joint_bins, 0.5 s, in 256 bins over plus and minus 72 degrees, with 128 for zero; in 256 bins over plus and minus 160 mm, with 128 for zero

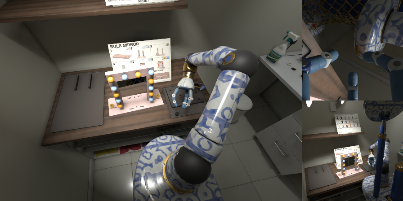R joints 44 53 36 90 -12 100 -134, 362 -90 156, -74 35 -57, -31 57 76, 45, tips 0 -36 147, 25 14 147, -23 14 147. Torso joints 583. Base. Head -10 55. Camera 11 139 756, 56 -10 -82, -17 -99 0

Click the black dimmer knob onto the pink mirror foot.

133 120 140 147 103 93 98 42 128 136 126 119 123 125 138 123 125 128 128 128 128 128 128
